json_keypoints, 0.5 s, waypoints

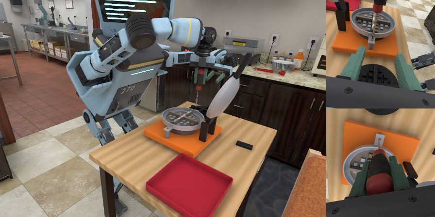R 464 89 242, 1 -2 -100, 89 45 0, 29. L 456 261 213, -8 -92 -39, -100 9 -1, 50. Base. Camera 877 -756 520, -54 73 -42, 79 61 5
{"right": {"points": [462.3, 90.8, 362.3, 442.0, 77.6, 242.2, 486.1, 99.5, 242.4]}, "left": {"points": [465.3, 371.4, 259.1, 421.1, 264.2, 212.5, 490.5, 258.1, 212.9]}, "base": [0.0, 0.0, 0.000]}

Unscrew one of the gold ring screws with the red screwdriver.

{"right": {"points": [461.2, 87.2, 356.5, 454.4, 81.2, 236.5, 472.5, 90.3, 236.7]}, "left": {"points": [465.1, 371.6, 259.0, 421.0, 264.4, 212.4, 490.4, 258.3, 212.8]}, "base": [-0.1, 0.3, 0.000]}
